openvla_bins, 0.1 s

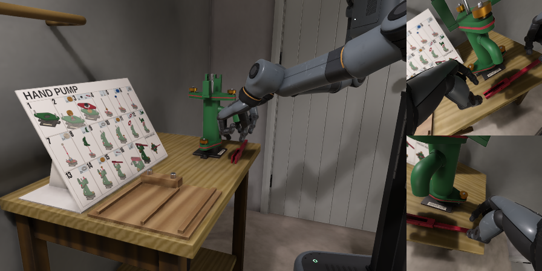R 156 -23 1118, -6 100 6, -84 -8 54, 9, tips 16 28 124, 25 65 125, 6 43 75, -13 40 67. L 95 5 929, 12 90 41, 92 6 -39, 16, tips 16 -24 124, 25 -68 125, 6 -44 75, -13 -40 67. Base. Camera 326, 1 -97 -26

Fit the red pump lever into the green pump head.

127 134 127 128 130 128 26 128 128 128 128 128 128 128 128 128 128 128 128 129 131 132 128 119 125 42 128 128 128 128 128 128 128 128 128 128 128 128 128 128 128
